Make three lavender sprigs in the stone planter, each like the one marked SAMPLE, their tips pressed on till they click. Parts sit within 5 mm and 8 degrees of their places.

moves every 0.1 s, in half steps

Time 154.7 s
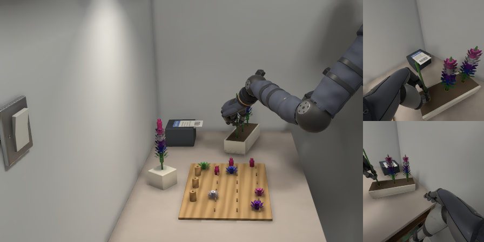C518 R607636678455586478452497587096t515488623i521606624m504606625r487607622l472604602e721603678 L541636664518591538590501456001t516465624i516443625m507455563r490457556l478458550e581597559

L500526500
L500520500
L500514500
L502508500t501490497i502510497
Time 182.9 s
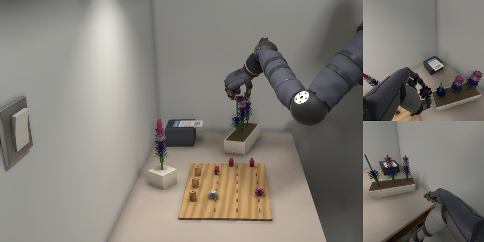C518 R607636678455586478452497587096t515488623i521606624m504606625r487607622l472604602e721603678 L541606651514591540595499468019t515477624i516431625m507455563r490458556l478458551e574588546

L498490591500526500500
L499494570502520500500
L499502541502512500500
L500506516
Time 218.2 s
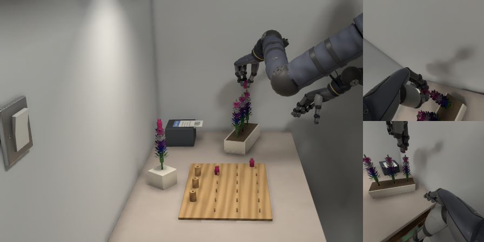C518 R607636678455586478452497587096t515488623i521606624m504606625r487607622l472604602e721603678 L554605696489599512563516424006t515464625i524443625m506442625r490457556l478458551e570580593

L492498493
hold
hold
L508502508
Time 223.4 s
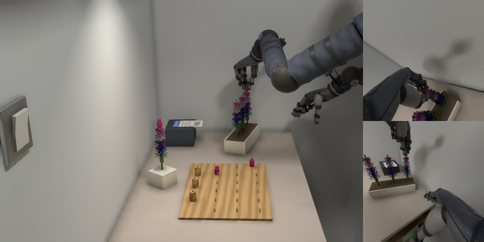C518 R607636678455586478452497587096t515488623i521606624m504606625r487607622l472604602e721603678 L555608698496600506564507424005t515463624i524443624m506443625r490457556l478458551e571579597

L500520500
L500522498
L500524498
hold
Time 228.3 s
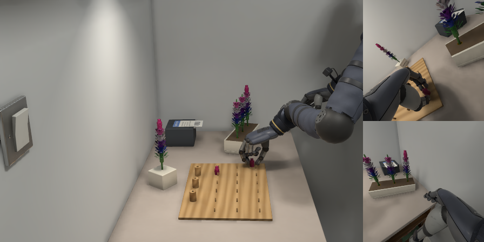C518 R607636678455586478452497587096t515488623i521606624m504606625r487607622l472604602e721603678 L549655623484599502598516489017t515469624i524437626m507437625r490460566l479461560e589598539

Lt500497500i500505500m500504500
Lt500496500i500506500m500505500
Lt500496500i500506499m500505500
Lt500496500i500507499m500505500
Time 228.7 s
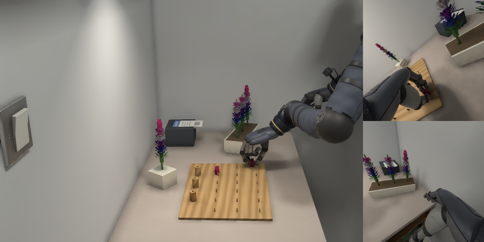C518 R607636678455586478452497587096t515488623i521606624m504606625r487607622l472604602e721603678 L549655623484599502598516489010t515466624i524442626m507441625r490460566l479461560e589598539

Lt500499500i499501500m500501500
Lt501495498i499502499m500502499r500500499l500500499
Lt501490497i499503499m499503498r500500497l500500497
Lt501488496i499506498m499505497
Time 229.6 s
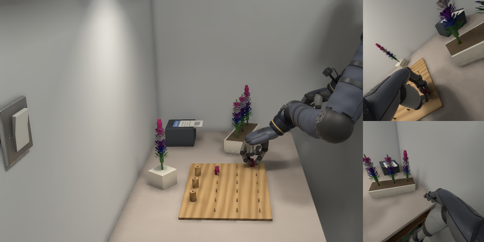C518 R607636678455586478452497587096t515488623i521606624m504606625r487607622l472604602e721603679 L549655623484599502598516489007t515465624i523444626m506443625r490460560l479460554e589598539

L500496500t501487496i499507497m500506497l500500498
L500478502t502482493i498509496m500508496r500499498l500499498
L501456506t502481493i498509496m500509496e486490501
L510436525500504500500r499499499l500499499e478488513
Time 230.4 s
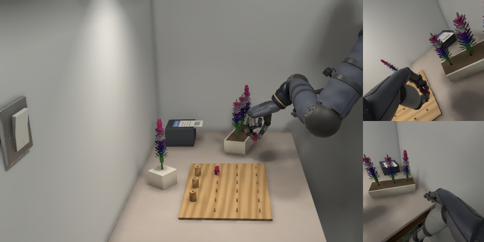C518 R607636679455586478452497587096t515488623i521606624m504606625r487607622l472604602e721603678 L554633635485599503597515480006t515464624i524444625m506443625r490458557l478458551e583596547

L521430567500514500500e471492564
L514430571500514500500
L506432574500516498500
L495440577500520498500
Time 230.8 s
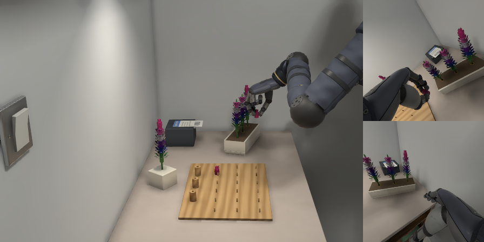C518 R607636678455586478452497587096t515488623i521606624m504606625r487607622l472604602e721603678 L557620648486599504594515470006t515464624i524444625m506443625r490458556l478458551e577594562

L485446579500522498500
L473452582500522500500
L465460582500522500500e472462557
L462468576502520498500
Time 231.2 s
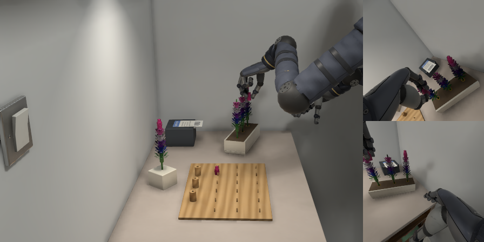C518 R607636678455586478452497587096t515488623i521606624m504606625r487607622l472604602e721603678 L552608668488599505587513453006t515464624i524444625m506443625r490458556l478458551e571587577

L465476565502518498500
L477488542502512500500
L486500521502506502500
L493504508
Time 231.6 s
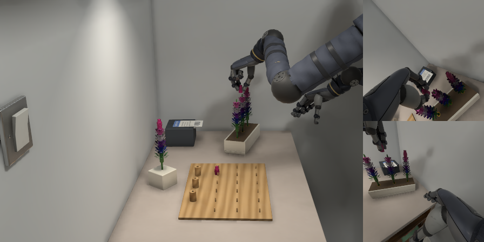C518 R607636679455586478452497587096t515488623i521606624m504606625r487607622l472604602e721603678 L547605679489599507583513445006t515464624i524444625m506443625r490458556l478458551e569583584

L498502502
hold
hold
L505500503503500503500
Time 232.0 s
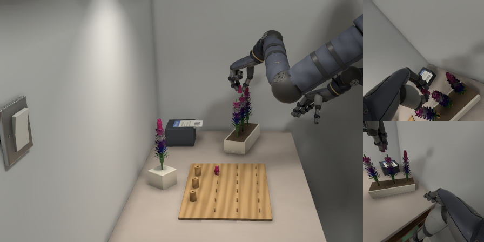C518 R607636679455586478452497587096t515488623i521606624m504606625r487607622l472604602e721603678 L546605679489599508582514445006t515464624i524444625m506443625r490458556l478458551e569583584

L509502504506502507500
L512502508506502507500
L510502508505500505500
L506504507
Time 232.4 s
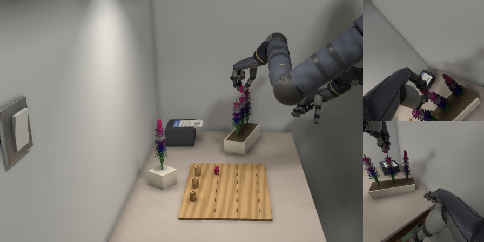C518 R607636678455586478452497587096t515488623i521606624m504606625r487607622l472604602e721603678 L548605681484598512581520445006t515464624i524444625m506443625r490458556l478458551e570584583

L503506503
L502506502
L500506500
L498506500
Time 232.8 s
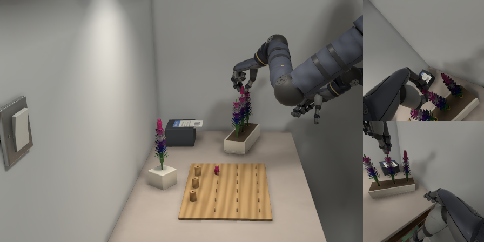C518 R607636678455586478452497587096t515488623i521606624m504606625r487607622l472604602e721603678 L549607681484598512581520445006t515464624i524444625m506443625r490458556l478458551e571585584

L498506498
L498506500
L500506500
L502506500
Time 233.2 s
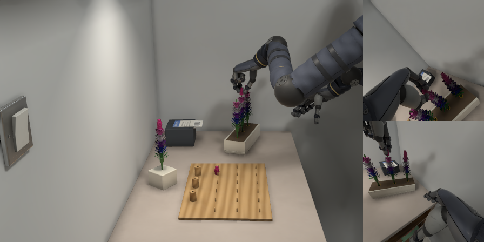C518 R607636678455586478452497587096t515488623i521606624m504606625r487607622l472604602e721603678 L548608681484598512581520445006t515464624i524444625m506443625r490458556l478458551e571585583

L502508500t501482493r500499500
hold
hold
L500510500t501480492i498510496
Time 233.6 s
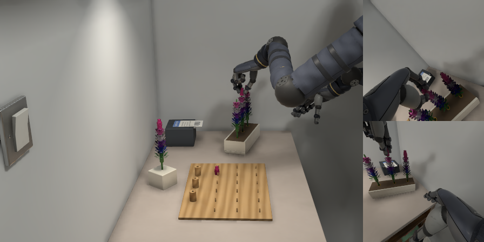C518 R607636678455586478452497587096t515488623i521606624m504606625r487607622l472604602e721603678 L549608681484598512581520445006t515464624i524444625m506443625r490457556l478458551e571586583

L500514500t501479492i498511496m499510495
L500518500t502478492
L500522498m500511495
L500524498
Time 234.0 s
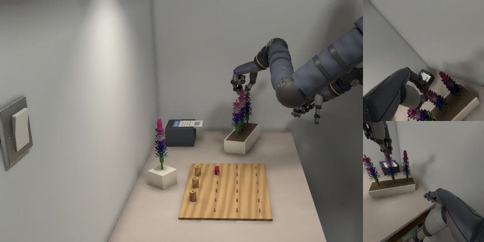C518 R607636678455586478452497587096t515488623i521606624m504606625r487607622l472604602e721603678 L549610681484598512581520445005t514463624i524444625m506443625r490457556l478458551e572586583

L500524498
L500518500
hold
hold
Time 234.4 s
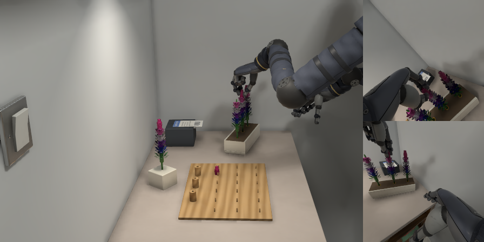C518 R607636678455586478452497587096t515488623i521606624m504606625r487607622l472604602e721603678 L549610682484598513581521445005t514463623i524444625m507442625r490457556l478458551e572587583

hold
L500508498
L500500498t502485494i498509496m499510496
L500500500t500495499i499503499m500503499
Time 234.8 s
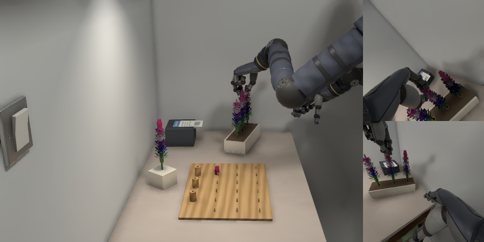C518 R607636678455586478452497587096t515488623i521606624m504606625r487607622l472604602e721603678 L549610681484598512581520445005t514463624i525444625m506442625r490457556l478458551e572587583

Lt500501500i500499500m500499500
L500500500t500502500i500498500m500498500
Lt500503500i500497500m500497500
Lt500504500i500496500m500497500
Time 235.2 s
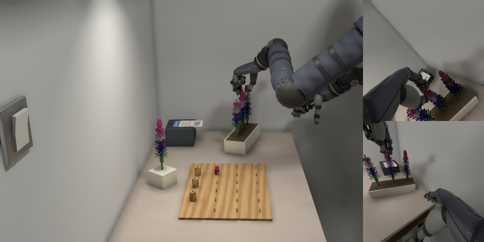C518 R607636678455586478452497587096t515488623i521606624m504606625r487607622l472604602e721603678 L549610682484598512581519445012t514466624i525440626m506438626r490457556l478458551e572587583

hold
Li499497500r500501502l500501501
L500496500r500500504l500502505e494494499
L498476492500498500500t501501501r500501505l500501504e489488498
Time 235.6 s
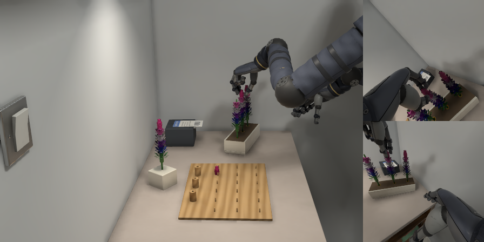C518 R607636679455586478452497587096t515488623i521606624m504606625r487607622l472604602e721603678 L549609681484598511581520445017t514468624i524437626m506437626r490458559l478460554e571586583

L492460481500496500500r500501503l500501502e486486493
L478470448500488500500r500503504l500500502e487492468
L465490416500478498500e491502443
L459502400500474498500r500501503e497506431
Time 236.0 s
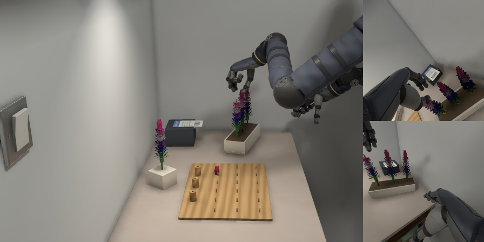C518 R607636679455586478452497587096t515488623i521606624m504606625r487607622l472604602e721603679 L543604668484598510587519455018t515469625i524437626m506437626r490461564l478460557e569585576

L459508398498474498500r500500502l501500502e501506430
L460516402498472498500e505506429
L460526404500472498500r500499501e509506430
L461538408498476498500l500500501
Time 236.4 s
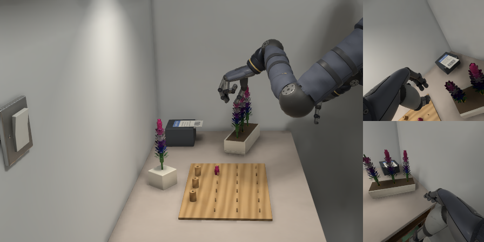C518 R607636679455586478452497587096t515488623i521606624m504606625r487607622l472604602e721603679 L534609646483598506595518474018t515469625i524437626m506437626r490460566l479460558e570586560

L462544410498480498500
L464552414500480498500l500501501
L465560416500480498500
L468566419498482498500e522500442
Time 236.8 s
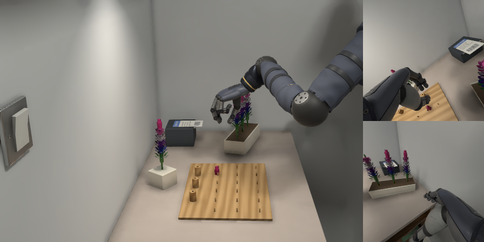C518 R607636678455586478452497587096t515488623i521606624m504606625r487607622l472604602e721603679 L527619629484599503598516487018t515469625i524437626m506437626r490460566l478461559e575588546

L469566423498482500500
L469570427498480500500
L473576432500480500500
L479580451500488500500
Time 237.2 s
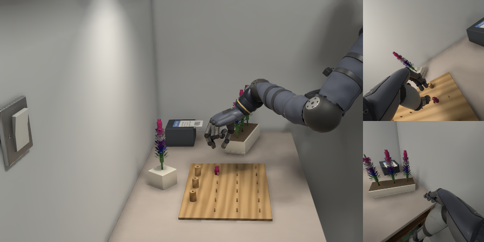C518 R607636678455586478452497587096t515488623i521606624m504606625r487607622l472604602e721603679 L520637611484599500599516502018t515469625i524437626m506437626r490460566l478461559e580589537

L487580470500494500500
L497562486e511510502
L499538496
L500518500
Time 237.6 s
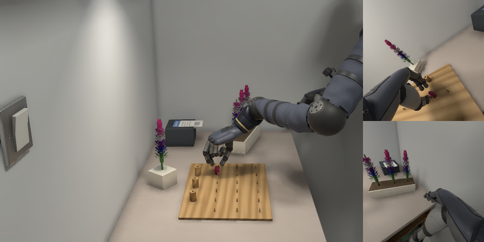C518 R607636679455586478452497587096t515488623i521606624m504606625r487607622l472604602e721603678 L518649609484599499599516504018t515469625i524437626m506437626r490460566l478461559e583592536

hold
hold
hold
L501508506
L502516510
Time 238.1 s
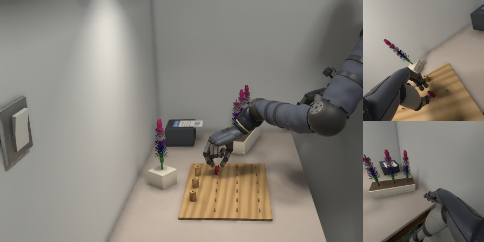C518 R607636678455586478452497587096t515488623i521606624m504606625r487607622l472604602e721603678 L519650609484599500599516503018t515469625i524437626m506437626r490460566l478461559e583592537

L502522508
L500522502
L500516500
L500510500
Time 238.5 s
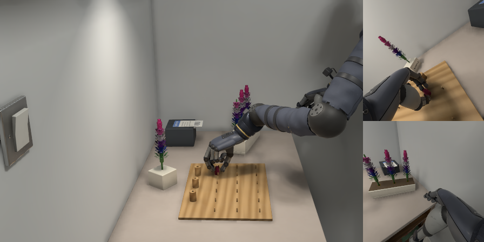C518 R607636678455586478452497587096t515488623i521606624m504606625r487607622l472604602e721603678 L519654610484599499599516503018t515469625i524437626m506437626r490460566l478461559e584594539

L500506500
hold
hold
Lt500494500i500505500m500505500
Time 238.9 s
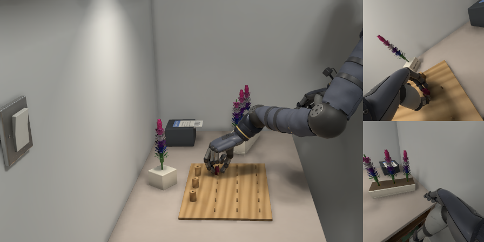C518 R607636678455586478452497587096t515488623i521606624m504606625r487607622l472604602e721603678 L519655610484599499599516503017t515469625i524437626m506437626r490460566l478461559e585594539

Lm500506500
Lt500494500i500506500m500506500
Lt500499499i500506499m500501499
Lt501494498i499502499m500503498
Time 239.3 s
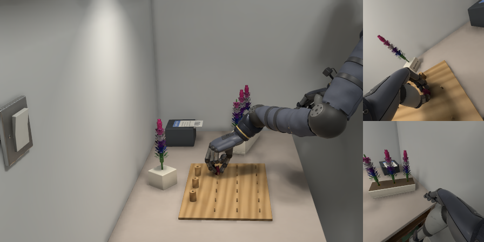C518 R607636678455586478452497587096t515488623i521606624m504606625r487607622l472604602e721603678 L519655610484599499599516503009t515466625i524443626m506442626r490460566l478461559e584594539

Lt501489496i499503498m500504497r500500498l501500498
Lt502487496m500505498r500500497
Li499505498r500500497l501499497
Lt501489497r500500497
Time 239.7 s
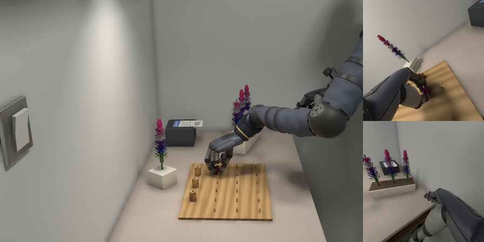C518 R607636678455586478452497587096t515488623i521606624m504606625r487607622l472604602e721603678 L519655610484599499599516503007t515464624i524442625m507442625r490460563l479461557e585594539

Lr500500497l500500498
Lr500500497l500500498
L500496502t501487495i499507498m499507497r500500497l500500498
L503474503t502481493i498509497m499509496l500499498
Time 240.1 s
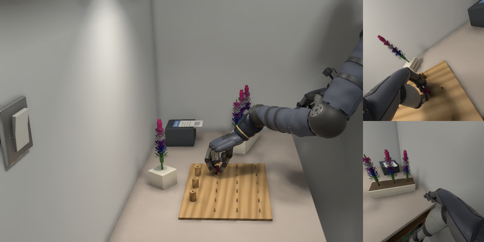C518 R607636678455586478452497587096t515488623i521606624m504606625r487607622l472604602e721603678 L519654610484599499599516503007t515463624i524442625m506442625r490460559l479460554e584594539

L504450509500502500500t502480493i498510497m499510496r500499497l500499498
L511434530498508500500l500499498
L522426554498516498500e474486514
L528426570498520498500r499499499l500499499e471486525
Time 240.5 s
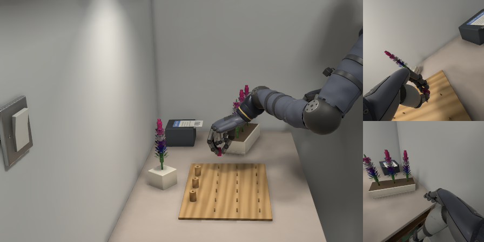C518 R607636678455586478452497587096t515488623i521606624m504606625r487607622l472604602e721603678 L522639619484599500599516495006t515463624i524442626m506442625r490459557l478459552e581592540

L529428574498520500500e475490534
L531430575500520500500e476492540
L531432575500520498500t502481492r500499499e474492547
L531434577498520498500e473490553
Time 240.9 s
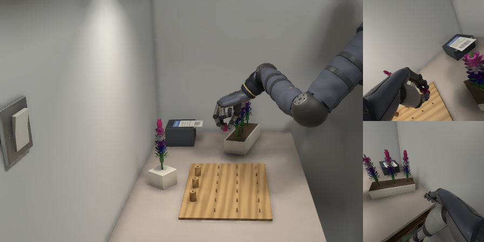C518 R607636678455586478452497587096t515488623i521606624m504606625r487607622l472604602e721603678 L529624635485599501597515480006t515463624i524442626m506442625r490458556l478458551e575590548

L532434579498522500500
L532436581500524500500
L532438579500522500500
L529442574498520500500
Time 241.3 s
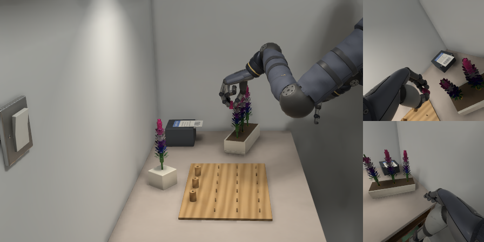C518 R607636679455586478452497587096t515488623i521606624m504606625r487607622l472604602e721603678 L536612651485599503593515466006t515463624i524442626m506442625r490457556l478458551e571587562

L525452566498518498500
L518472545500512498500e488484538
L512490526502508500500
L505498511
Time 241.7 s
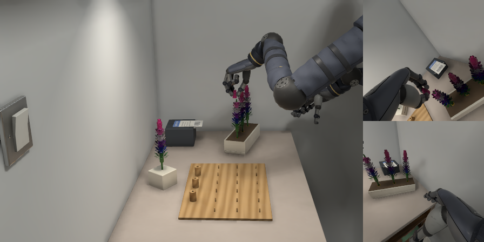C518 R607636679455586478452497587096t515488623i521606624m504606625r487607622l472604602e721603678 L540605662486599504589515456006t515463624i524442626m506442625r490457556l478458551e568584571

hold
hold
hold
L502502502502500502500
L507502505507500503500
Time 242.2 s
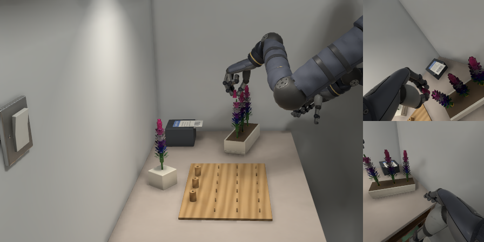C518 R607636679455586478452497587096t515488623i521606624m504606625r487607622l472604602e721603678 L540605662485599504589515456006t515463624i524442626m506442625r490457556l478458551e568584571

L508504508507500503500t501482493i497510496r500499500
L508504508504500501500
L506502507
L503502503
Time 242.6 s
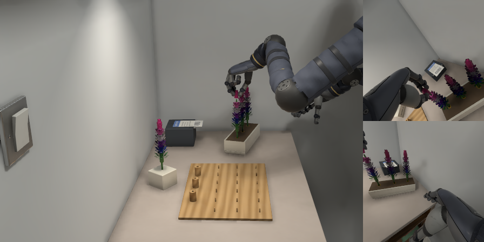C518 R607636679455586478452497587096t515488623i521606624m504606625r487607622l472604602e721603678 L542606664484598508588518457006t515463624i523442625m506442625r490457556l478458551e569586571

L500504502
L500506500
L500508498
L498508498
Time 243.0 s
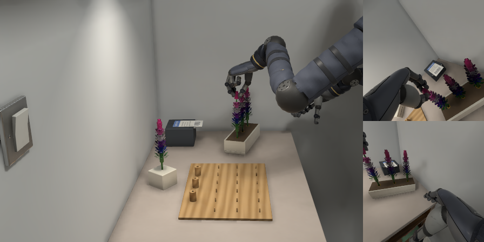C518 R607636678455586478452497587096t515488623i521606624m504606625r487607622l472604602e721603678 L542607664484598508588518457006t515463624i523442625m506442625r490457556l478458551e570586571

L498506500
L500506500
L502508500
L502508500
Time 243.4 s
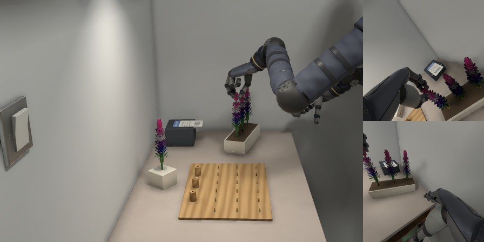C518 R607636678455586478452497587096t515488623i521606624m504606625r487607622l472604602e721603678 L542608664484598508588518457006t515463624i523442625m506442625r490457556l478458551e570587571

hold
hold
L500510500t502479491i498512495m500511494
L500514500t502478491
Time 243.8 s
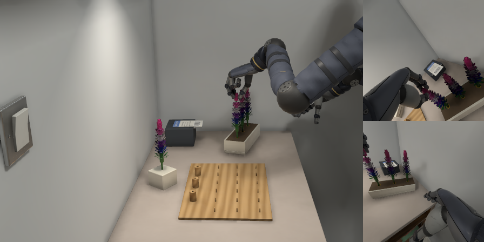C518 R607636678455586478452497587096t515488623i521606624m504606625r487607622l472604602e721603678 L542608664484598509588518457005t515463624i524443625m506443625r490457556l478458551e570587571

L500518500
L500522500
L500524500
L500522500
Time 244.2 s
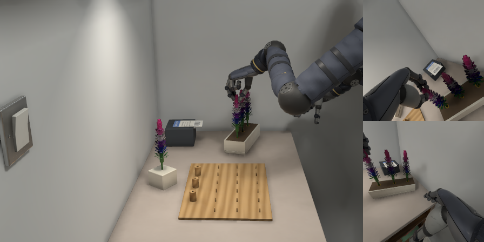C518 R607636678455586478452497587096t515488623i521606624m504606625r487607622l472604602e721603678 L542610664484598509588519457005t514463624i524443625m507442625r490457556l478458551e571588571

L500518498
hold
L500516498
L500516498500500498500
hold
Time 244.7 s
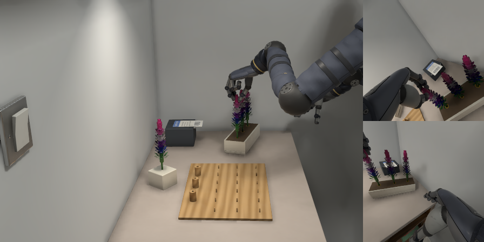C518 R607636678455586478452497587096t515488623i521606624m504606625r487607622l472604602e721603678 L542610664483598509588519457005t514462624i524442625m507442625r490457556l478458551e571588570

hold
L500508500
L500500502t502483494i498509497m499509497
L498500502t501494498i499503499m500503499
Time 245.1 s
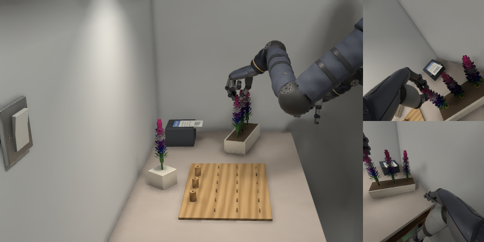C518 R607636678455586478452497587096t515488623i521606624m504606625r487607622l472604602e721603678 L542610664484598509588518457006t514463624i524442625m507442625r490457556l478458551e571588571

Lt500501500i500499500m500499500
Lt500502500i500498500m500498500
Lt500503500i500497500m500497500
Lt500503500i500497500m500497500
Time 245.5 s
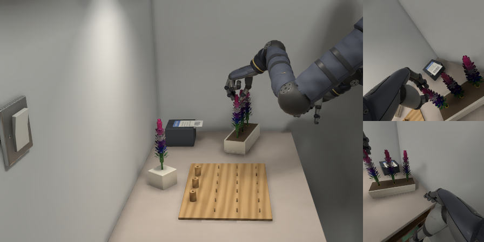C518 R607636678455586478452497587096t515488623i521606624m504606625r487607622l472604602e721603678 L542610665484598509588518457011t514465624i524439625m507439625r490457556l478458551e571588571

hold
Lt500503500r500502503l501502502
L500496500i499499500r500501503l500501503
L500480500r500502507l500502506
